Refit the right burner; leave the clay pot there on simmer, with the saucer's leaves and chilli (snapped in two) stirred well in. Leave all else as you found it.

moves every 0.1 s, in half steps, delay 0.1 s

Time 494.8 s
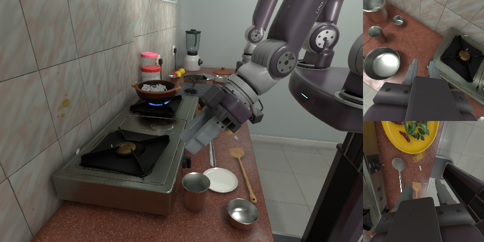C527 R571577470500600500598500519060e595454467 L504561342432571482475500597030e576459361

hold
R502498500
hold
hold
hold
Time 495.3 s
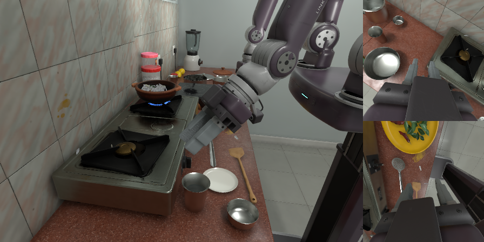C527 R571577470500600500598500519060e595454467 L504561342432571482475500597030e576459361

hold
hold
hold
hold
hold
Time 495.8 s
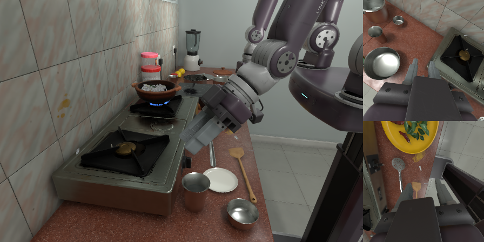C527 R571577470500600500598500519060e595454467 L504561342432571482475500597030e576459361

hold
hold
hold
hold
hold
